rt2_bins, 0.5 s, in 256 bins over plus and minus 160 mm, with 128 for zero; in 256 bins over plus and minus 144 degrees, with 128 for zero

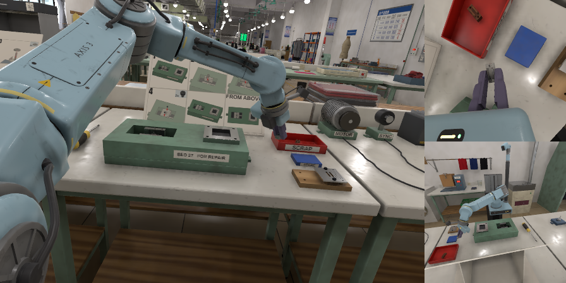R 640 -370 68, 34 -41 -84, -77 -63 0, 13. Base. Camera -56 -173 298, 93 -1 -36, 3 -100 8

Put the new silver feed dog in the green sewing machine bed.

0 115 207 157 128 128 142 255 128 128 128
